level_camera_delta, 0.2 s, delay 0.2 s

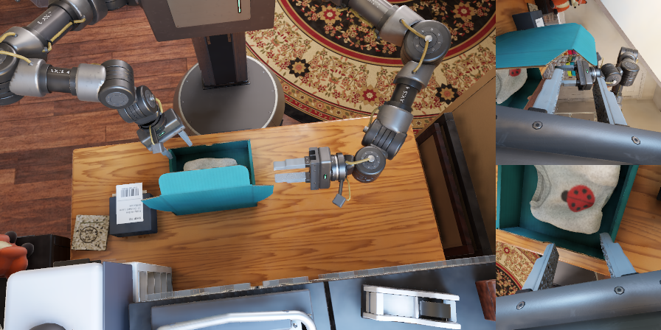R -221 1008 355, 29 94 -20, -84 15 -53, 55. L 52 893 251, -99 9 -5, -10 -93 35, 41. Base. Camera 1160, -3 96 29, 100 3 0

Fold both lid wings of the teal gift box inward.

R440480478491477488492 L517508495476508488493 B500500500
